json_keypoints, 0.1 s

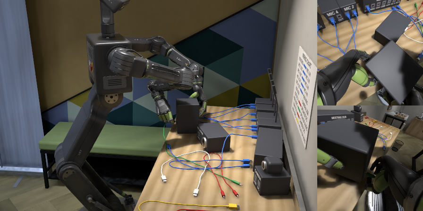R 340 -35 37, 40 -13 -91, -27 -96 2, 14, tips 17 27 105, 18 67 108, 6 44 74, -10 40 66, -21 39 59. L 445 -43 92, -62 -13 -78, -68 58 45, 62, tips 14 -10 124, 24 -88 125, 7 -85 125, -10 -41 61, -21 -40 55. Base. Camera -277 -1715 794, 29 89 -35, 95 -31 0
{"right": {"points": [292.0, -19.9, 145.8, 344.7, -19.2, 36.7, 335.5, -51.5, 37.2], "thumb": [16.9, 27.0, 105.4], "index": [17.5, 67.2, 108.4], "middle": [6.1, 43.9, 73.8], "ring": [-9.8, 40.2, 65.7], "little": [-21.2, 39.4, 59.3]}, "left": {"points": [519.2, -27.4, 185.5, 417.3, -19.0, 110.5, 473.3, -66.2, 73.8], "thumb": [13.6, -9.8, 124.4], "index": [23.9, -88.3, 125.2], "middle": [6.6, -85.3, 125.5], "ring": [-9.7, -40.8, 61.3], "little": [-21.1, -40.1, 55.4]}, "base": [0.0, 0.0, 0.000]}

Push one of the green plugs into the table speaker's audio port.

{"right": {"points": [288.1, -18.7, 139.9, 340.4, -18.4, 30.7, 332.0, -48.8, 31.2], "thumb": [16.9, 27.6, 105.4], "index": [17.5, 65.2, 108.4], "middle": [6.3, 43.9, 73.7], "ring": [-10.0, 40.3, 65.1], "little": [-20.9, 39.4, 59.4]}, "left": {"points": [518.2, -27.3, 185.5, 416.9, -19.4, 110.2, 471.3, -65.2, 74.4], "thumb": [15.5, -9.5, 124.5], "index": [23.7, -85.1, 125.2], "middle": [6.6, -83.2, 125.5], "ring": [-9.8, -40.4, 62.6], "little": [-21.2, -39.1, 57.0]}}
